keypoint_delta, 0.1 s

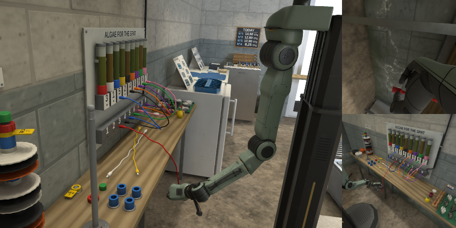R 97 867 1259, 18 52 83, -98 13 14, 13, tips 22 34 128, 23 78 130, 8 52 90, -13 48 79. Camera 1400, 2 31 95, 100 -5 0

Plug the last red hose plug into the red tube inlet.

R503500515494501500502499499t500501500i500495500m500500500r500500500
